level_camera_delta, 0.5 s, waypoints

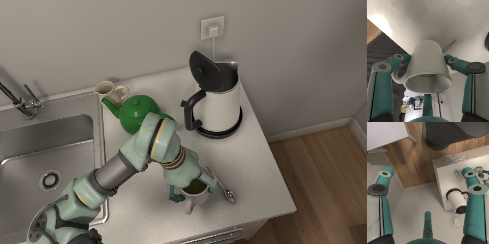R 347 321 99, 0 100 0, -84 0 54, 142, tips 0 -82 147, 71 41 147, -71 41 147. L -16 661 218, 28 96 -8, -13 12 98, 72, tips 0 44 146, 40 -22 146, -36 -22 146. Camera 790, -6 85 52, 100 7 0

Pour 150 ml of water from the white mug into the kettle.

R500500500500500500500 L580450535504510502485t500475493i466518488m531516488
